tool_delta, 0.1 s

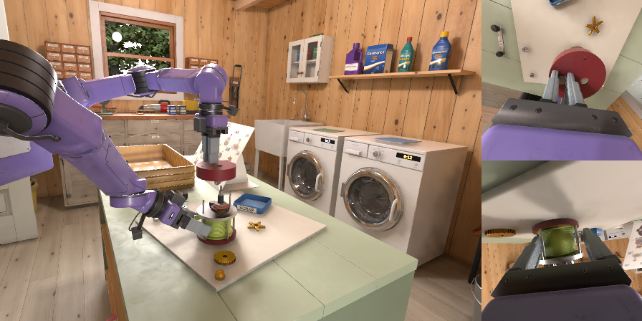R -102 342 681, 70 56 44, -53 0 85, 80. L -79 177 755, 0 100 0, 63 0 -78, 17. Base. Camera 394, 1 23 97, 100 -4 0

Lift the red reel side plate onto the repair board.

R500500500500500500491 L527450546500500504483 B500500500
